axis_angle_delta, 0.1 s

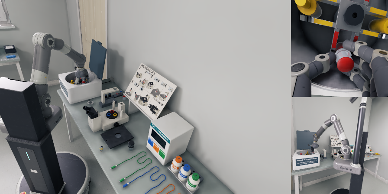R 578 -65 932, 13 4 -99, 81 -58 9, 30, tips 0 -19 173, 30 15 176, 0 34 181, -30 14 176. Base. Camera -810 -751 1844, 83 4 -56, 13 -98 12

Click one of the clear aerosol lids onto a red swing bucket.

position: 0.2 -0.1 0.2; rotation: 0.78 0.37 0.51 0.1; gripper: 1.5; thumb: 0.0 1.1 -0.4; index: 0.0 -0.1 -0.1; middle: 0.0 -2.1 -0.5; ring: 0.0 -0.2 -0.1
base: 0.0 0.0 0.0
